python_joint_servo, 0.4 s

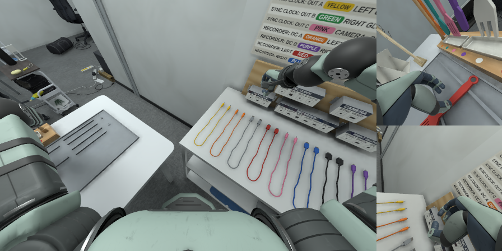R joints 148 55 52 112 64 6 -33, 532 -297 286, 17 -2 -99, 98 -8 17, 7, tips 15 25 90, 15 53 92, 6 36 62, -8 34 56. L joints 118 37 -32 68 33 -39 78, 324 697 69, 6 9 -99, 80 -60 -1, 26, tips 12 -20 105, 20 -58 106, 5 -58 106, -8 -33 55. Torso joints 645. Base. Head 0 55. Camera 126 1 617, 57 0 -82, 0 -100 0
right.servo_j([2.585, 0.959, 0.904, 1.948, 1.114, 0.110, -0.581])
right.gripper.move(0.007)
right.move_thumb(0.015, 0.025, 0.090)
right.move_index(0.015, 0.053, 0.092)
right.move_middle(0.006, 0.036, 0.062)
right.move_ring(-0.008, 0.034, 0.056)
left.servo_j([2.053, 0.638, -0.551, 1.189, 0.569, -0.680, 1.354])
left.gripper.move(0.026)
left.move_thumb(0.012, -0.020, 0.105)
left.move_index(0.020, -0.058, 0.106)
left.move_middle(0.005, -0.058, 0.106)
left.move_ring(-0.008, -0.033, 0.055)
torso.move(0.645)
base.move(0.000, 0.000, 0.000)
head.move(0.002, 0.960)

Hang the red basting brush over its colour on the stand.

right.move_index(0.015, 0.054, 0.091)
right.move_middle(0.006, 0.037, 0.061)
right.move_ring(-0.008, 0.034, 0.055)
left.servo_j([2.043, 0.641, -0.550, 1.175, 0.565, -0.703, 1.343])
left.gripper.move(0.027)
left.move_thumb(0.012, -0.019, 0.105)
left.move_index(0.020, -0.059, 0.106)
left.move_ring(-0.008, -0.034, 0.054)
